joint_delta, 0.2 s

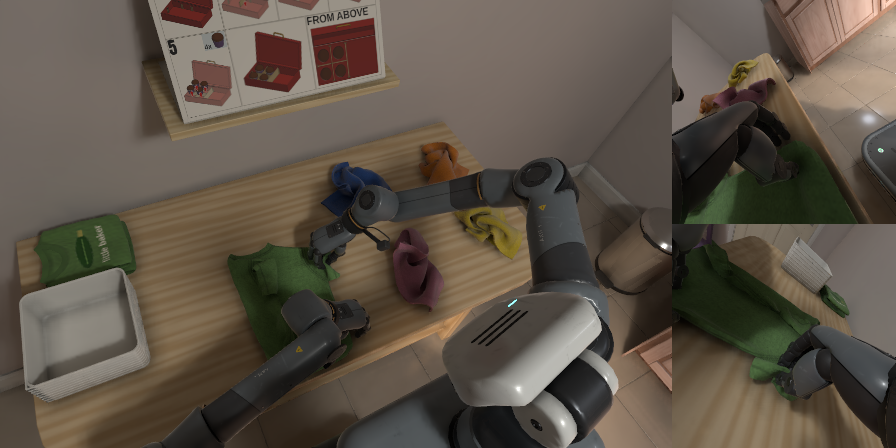R joints 82 57 -117 87 -23 26 96, 541 -95 792, -1 0 -100, 22 98 0, 0, tips 16 41 122, 24 56 124, 6 56 125, -13 51 121. L joints 27 39 -62 128 48 -62 -10, 351 -53 793, 1 -1 -100, -4 100 -1, 36, tips 17 -20 124, 26 -73 124, 6 -73 125, -15 -74 121. Torso joints 618. Base. Camera 63 228 1757, 48 -33 -81, -45 -89 10

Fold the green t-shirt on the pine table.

Rt505529484i498480491m500488495r500500500 L498499498496498503498499t500498500i500500500m500501500r500505500 B500500500
